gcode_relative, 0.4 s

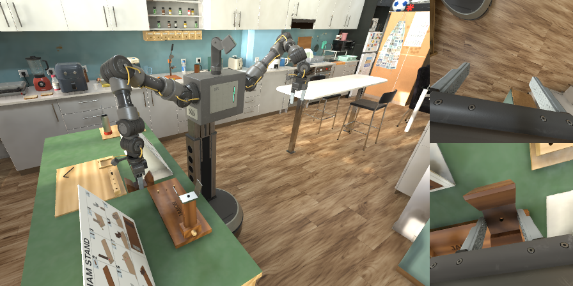R 258 -619 973, 0 -1 -100, -99 14 0, 55. L 344 454 1190, 0 0 -100, 0 100 0, 110. Base. Camera 1117 -860 1638, -68 55 -48, 62 78 1

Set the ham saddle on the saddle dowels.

T1 G91 G1 X16.9 Y85.4 Z-33.4 A0.0 B0.0 C0.0 S45.9
